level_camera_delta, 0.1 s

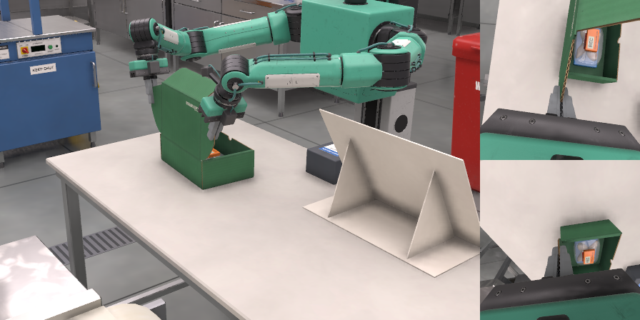R -261 579 1896, 12 96 -26, 84 4 54, 2. L -66 578 1585, -28 88 38, 85 4 52, 2. Base. Camera 759, 0 38 93, 100 -1 0

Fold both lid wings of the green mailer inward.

R504500502500508500498 L503500502500493500498 B500500500
